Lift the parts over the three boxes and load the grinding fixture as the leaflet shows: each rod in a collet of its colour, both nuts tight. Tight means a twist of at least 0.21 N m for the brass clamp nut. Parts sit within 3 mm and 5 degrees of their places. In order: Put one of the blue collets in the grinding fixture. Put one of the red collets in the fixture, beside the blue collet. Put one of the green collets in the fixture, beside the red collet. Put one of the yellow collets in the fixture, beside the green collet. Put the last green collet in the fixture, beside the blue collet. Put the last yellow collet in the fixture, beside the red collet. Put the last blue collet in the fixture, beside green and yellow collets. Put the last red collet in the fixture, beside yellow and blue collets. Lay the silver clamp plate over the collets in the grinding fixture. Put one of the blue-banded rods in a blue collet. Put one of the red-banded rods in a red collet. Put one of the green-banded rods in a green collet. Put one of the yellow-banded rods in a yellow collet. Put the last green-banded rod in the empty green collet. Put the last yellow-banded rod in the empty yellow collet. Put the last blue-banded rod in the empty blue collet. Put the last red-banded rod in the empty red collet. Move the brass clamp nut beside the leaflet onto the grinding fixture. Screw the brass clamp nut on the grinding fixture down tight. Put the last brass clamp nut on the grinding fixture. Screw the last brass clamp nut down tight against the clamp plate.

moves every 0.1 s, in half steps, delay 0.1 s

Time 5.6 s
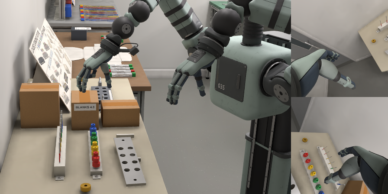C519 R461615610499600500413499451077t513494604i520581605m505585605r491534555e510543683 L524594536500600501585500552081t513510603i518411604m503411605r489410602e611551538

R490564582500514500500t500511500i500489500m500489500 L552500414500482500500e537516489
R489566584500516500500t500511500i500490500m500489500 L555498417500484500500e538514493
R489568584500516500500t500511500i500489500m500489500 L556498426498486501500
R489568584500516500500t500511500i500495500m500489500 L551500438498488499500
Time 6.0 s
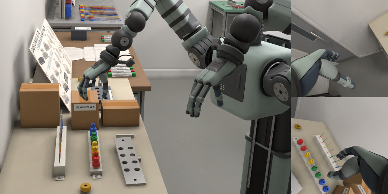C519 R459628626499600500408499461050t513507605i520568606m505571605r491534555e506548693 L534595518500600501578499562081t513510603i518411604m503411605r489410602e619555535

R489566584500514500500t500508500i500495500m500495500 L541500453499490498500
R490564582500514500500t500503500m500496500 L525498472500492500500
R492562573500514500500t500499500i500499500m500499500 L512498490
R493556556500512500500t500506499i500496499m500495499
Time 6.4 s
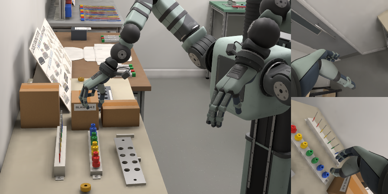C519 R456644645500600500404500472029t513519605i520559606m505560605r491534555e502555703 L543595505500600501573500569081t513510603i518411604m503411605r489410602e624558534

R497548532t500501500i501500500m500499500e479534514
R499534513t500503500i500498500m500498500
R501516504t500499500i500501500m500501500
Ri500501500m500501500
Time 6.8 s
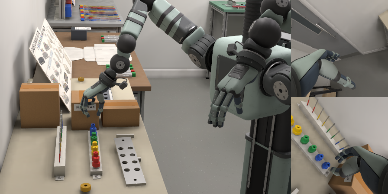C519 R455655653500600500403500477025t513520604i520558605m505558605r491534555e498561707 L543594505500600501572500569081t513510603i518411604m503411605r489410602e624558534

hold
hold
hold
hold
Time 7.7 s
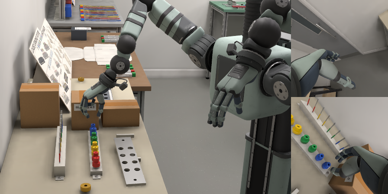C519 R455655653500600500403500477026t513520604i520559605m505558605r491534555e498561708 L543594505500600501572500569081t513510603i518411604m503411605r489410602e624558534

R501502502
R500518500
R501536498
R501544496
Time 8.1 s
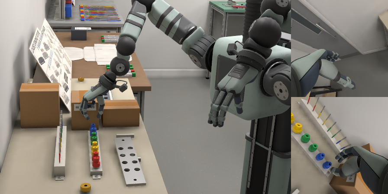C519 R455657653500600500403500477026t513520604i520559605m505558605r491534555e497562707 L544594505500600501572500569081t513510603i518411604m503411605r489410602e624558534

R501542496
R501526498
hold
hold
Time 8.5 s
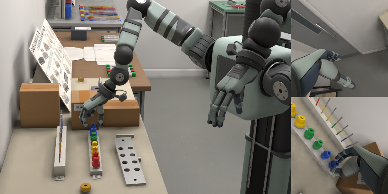C519 R455665652500600500403500477026t513520604i520559605m505558605r491534555e493566703 L543594505500600501572500569081t513510603i518411604m503411605r489410602e624558534

R502498501
hold
Rt500502500i500497500m500497500
Rt500504500i500495500m500495500
Ri500495500
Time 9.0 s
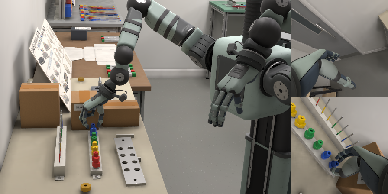C519 R455665652500600500403500477025t513520604i520558605m505558605r491534555e493566703 L544594505500600501572500569081t513510603i518411604m503411605r489410602e624558534

Rt500504500i500495500m500495500
Rt500503500i500495500m500495500
Rt500503500i500495500m500495500
Rt500503500i500494500m500495500
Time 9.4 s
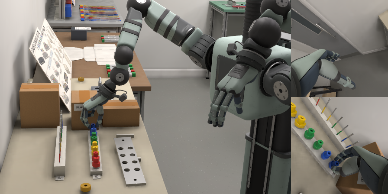C519 R455665652500600500403500477014t513525604i520552605m505552605r491534555e493566703 L544594505500600501572500569081t513510603i518411604m503411605r489410602e624558534

Rt500502500i500494500m500495500
Rt500499500i500499500m500495500
Rm500495500
Rt500505499i499496499m500499499
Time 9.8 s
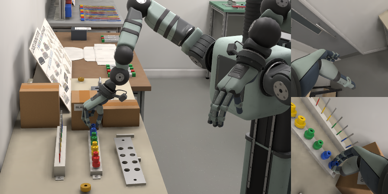C519 R455664652500600500403500477010t513525605i521548606m505546606r491534555e493566703 L544594505500600501572500569081t513510603i518411604m503411605r489410602e624558534

R502500501t501510498i499494498m500499498r500500498
Rt500508499i499495499m500500499
Rm500499499r500500498
Rm500498499r500500498
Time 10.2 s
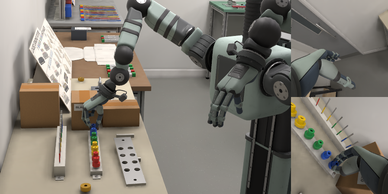C519 R455665652500600500403500477008t512526605i521547606m505546605r491534554e493566703 L544594505500600501572500569081t513510603i518411604m503411605r489410602e624558534

Rt501506498i499495498r500500498
hold
Rr500501498e501492489
Re507474465
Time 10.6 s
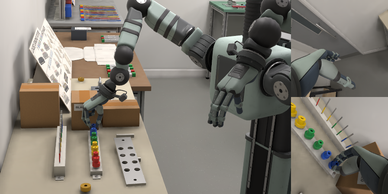C519 R455665652500600500403500477008t512526605i521547606m505546605r491534552e493566703 L544594505500600501572500569081t513510603i518411604m503411605r489410602e624558534

Re513458442
Re516456431
Rt502507498e518462426
R502500501e519468422
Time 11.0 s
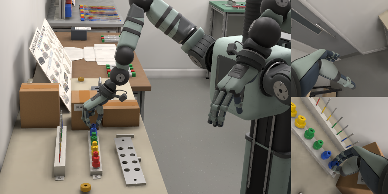C519 R455665652500600500403500477008t512526604i521547606m505546605r491535550e496559693 L544594505500600501572500569081t513510603i518411604m503411605r489410602e624558534

Ri499495498e520474417
Rr500500499e520482417
Re522490417
Re524496416
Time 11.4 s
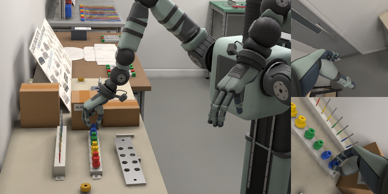C519 R455665652499600500403499477008t513526604i521547606m505546605r491535550e500552676 L544594505500600501572500569081t513510603i518411604m503411605r489410602e624558534

Ri498494498e524504416
Re524512416
Re524520416
Re523526421
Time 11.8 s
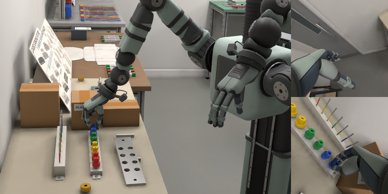C519 R455664652499600500403499477008t513526604i521547606m505546605r491535549e506553659 L544594505500600501572500569081t513510603i518411604m503411605r489410602e624558534

R501484502e524510447
R501462504t502508498e529484483
R500436515500502500500r500500499
R501420531500504500500i498493498
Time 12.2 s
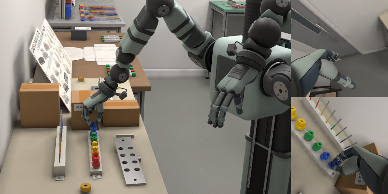C519 R455661652499600500403499477008t513526604i521547606m505546605r491535549e511554648 L543595505500600501572500569081t513510603i518411604m503411605r489410602e624558534

R498410544500506500500
R497406549499506498500
R496404551499508498500
R497406555500510500500
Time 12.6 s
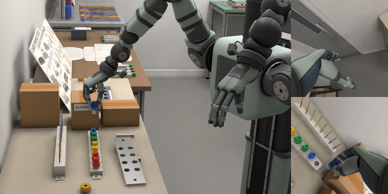C519 R455645658500600500402500481008t513526604i520547606m505546605r491535548e522542655 L544594505500600501572500569081t513510603i518411604m503411605r489410602e624558534

R495430570500512500500
R492460590500512500500
R493486604500514500500
R494496610500516500500e476504532
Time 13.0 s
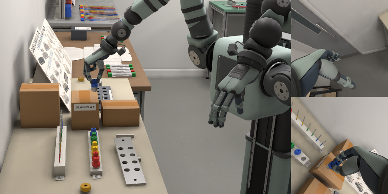C519 R454628674500600500401500490008t513526604i520547606m505546605r491535548e529535665 L544594505500600501572500569081t513510603i518411604m503411605r489410602e624558534

R500500608500516500500e472508525
R504502609502516499500e465510525
R505512605500516500500e460514534
R502526601500516500500
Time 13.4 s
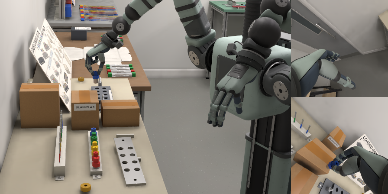C519 R453628695500600499400500500008t513526604i520547606m505546605r491535548e523536673 L543594505500600501572500569081t513510603i518411604m503411605r489410602e624558534

R500540600501516502500
R499546598501516502500
R499548598502516499500
R499548598502516499500
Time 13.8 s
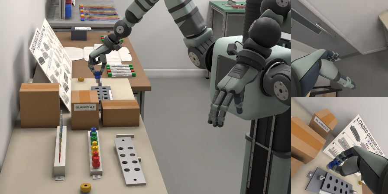C519 R453636718500600499401500513008t513526604i520547606m505546605r491535548e514540685 L544594505500600501572500569081t513510603i518411604m503411605r489410602e624558534

R500548587500514500500
R502548570501512502500
R503546545
R502542522
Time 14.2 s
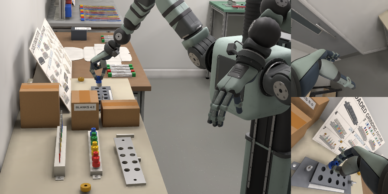C519 R452646737500600500403500523008t513526604i520547606m505546605r491535548e507548699 L543594506500600501572500569081t513510603i518411604m503411605r489410602e624558534

R502526506500502500500
R502510499
hold
hold
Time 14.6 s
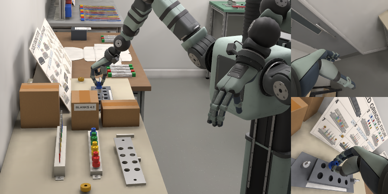C519 R452653740500600500403500525008t513526604i520547606m505546605r491535548e504552703 L543594505500600501572500569081t513510603i518411604m503411605r489410602e624558534

hold
hold
R501504498497500503500
R500512494495500504500
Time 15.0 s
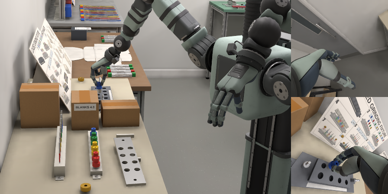C519 R452653740500600500403500525008t513526604i520547606m505546605r491535548e504552703 L543594505500600501572500569081t513510603i518411604m503411605r489410602e624558534

R500516494493500504500
R499514496495500504500
R501508498496500501500
hold
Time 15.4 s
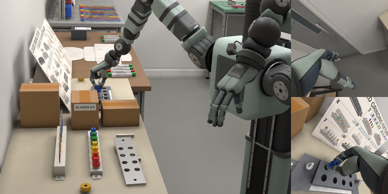C519 R451656738497600496403498525008t513526604i520547606m505546605r491535548e503554706 L543594506500600501572500569081t513510603i518411604m503411605r489410602e624558534

hold
hold
hold
R501504502
R501512502
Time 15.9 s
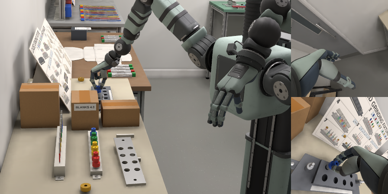C519 R452657738498600495403499525008t513526604i520547606m505546605r491535548e503554706 L543594505500600501572500569081t513510603i518411604m503411605r489410602e624558534

R502516499
R502514499
hold
hold
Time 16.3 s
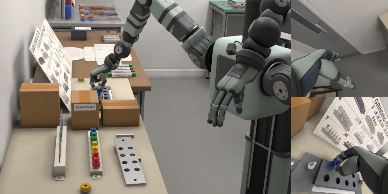C519 R451660738498600495403499525008t513526604i520547606m505546605r491535548e502556707 L543594505500600501572500569081t513510603i518411604m503411605r489410602e624558534

hold
hold
R502510501
R502520501
R502516501
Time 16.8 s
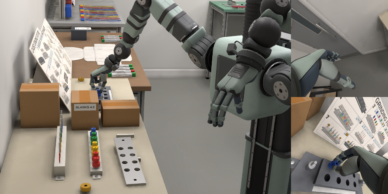C519 R452662738498600495403499525008t513526604i520547606m505546605r491535548e501557708 L544594505500600501572500569081t513510603i518411604m503411605r489410602e624558534

hold
hold
Rt501506499i499494498m500499500
Rt500502500i500498500
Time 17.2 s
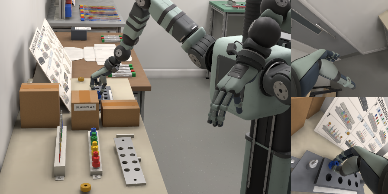C519 R451663738498600495403499525008t513526604i520547606m505546605r491535548e501558709 L543594505500600501572500569081t513510603i518411604m503411605r489410602e624558534

Rt500499500i500501500m500501500
hold
Ri499501500m500502500
Rt500499500i500501500
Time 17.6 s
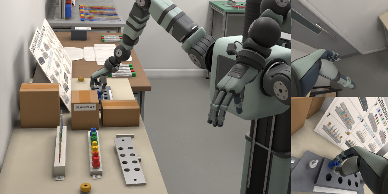C519 R452663738498600495403499525011t512524605i520549606m505547605r491535548e501558709 L543594505500600501572500569081t513510603i518411604m503411605r489410602e624558534

Rt500497500i500503500m500503500
Rt500493500i500508499m500509500r500499502
Rt500493500i500510499m500510500r500499504
Rt500496500r500499505
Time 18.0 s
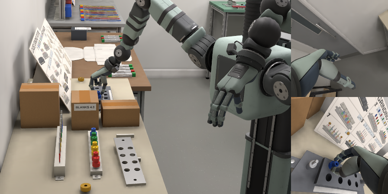C519 R451663738498600495403499525017t512521605i520552606m505551605r491535549e501558709 L543594505500600501572500569081t513510603i518411604m503411605r489410602e624558534

Rt500499500i500504500r500500505
Rt500502500r500500503
Rr500500502
Rt500502500
Ri500499500
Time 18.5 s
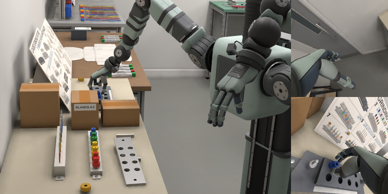C519 R451663738498600495403499525027t512519605i520559606m505558605r491534555e501558709 L543594505500600501572500569081t513510603i518411604m503411605r489410602e624558534

hold
R502494499
R503478495
R502458487500498500500
R505444461501494502500
R508440435501490502500
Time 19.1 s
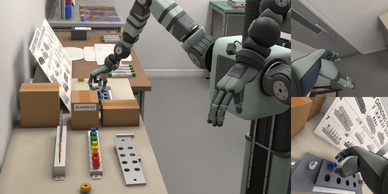C519 R451659737498600495403499524026t512520605i520558606m505558605r491534555e502555706 L543594506500600500572500569081t513510603i518411604m503411605r489410602e624558534

R507438417500486500500
R508438410501486498500
R507446409502486499500
R507456402500484500500
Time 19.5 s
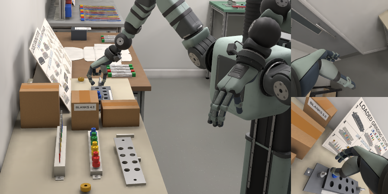C519 R453646721498600496401498516026t512520605i520558606m505558605r491534555e509545693 L544594505500600501572500569081t513510603i518411604m503411605r489410602e624558534

R504474399500484500500
R501490394500484500500
R498498392500484500500
R496500393500484500500
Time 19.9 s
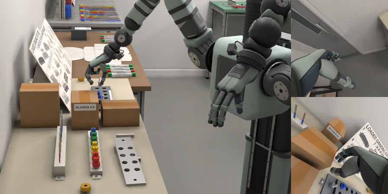C519 R453640699498600497400498504026t512520605i520558606m505558605r491534555e515540677 L544594505500600501572500569081t513510603i518411604m503411605r489410602e624558534

R501500394500484500500
R507500394500484500500e520508426
R513498394500482500500e528510425
R518500395500484500500e533510432
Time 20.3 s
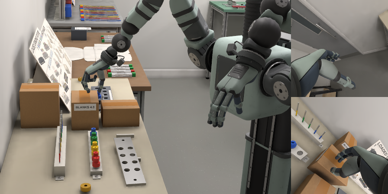C519 R453640676498600497400498492026t512520605i520558606m505558605r491534555e519541662 L543594505500600501572500569081t513510603i518411604m503411605r489410602e624558534

R520504396499486498500e535506448
R520508396502486499500e530500473
R516514397500484500500e513496496
R511518401500482500500e495498506
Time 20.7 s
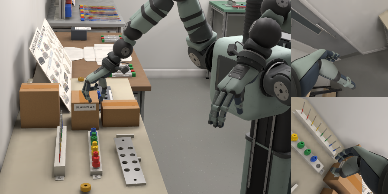C519 R457641653499600498402499481026t512520605i520558606m505558605r491534555e526542651 L544595505500600501572500569081t513510603i518411604m503411605r489410602e624558534

R509520402500482500500e487506498
R511522399500482500500e484514488
R512522399500484500500e481518485
R514522396500484500500e478524481
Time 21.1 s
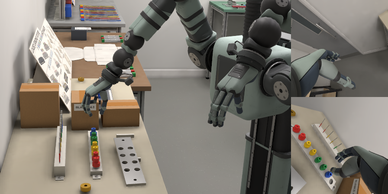C519 R459645631500600499405499468026t512520605i520558606m505558605r491534555e525543650 L544594505500600501572500569081t513510603i518411604m503411605r489410602e624558534

R512522397500484500500e474528481
R512522399500484500500e469532480
R510520412500484500500e471532479
R508522427500486500500e480534473
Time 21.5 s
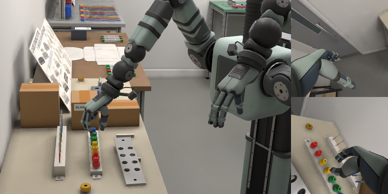C519 R462650608500600499410500457026t512520605i520558606m505558605r491534555e520548647 L544594505500600501572500569081t513510603i518411604m503411605r489410602e624558534

R505528453501492502500e477534478
R506534477e472530489
R503522495
hold
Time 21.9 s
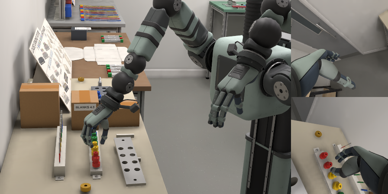C519 R463656596500600500413500451026t512520605i520558606m505558605r491534555e515554643 L544594505500600501572500569081t513510603i518411604m503411605r489410602e624558534

hold
hold
R501500502
R501500502
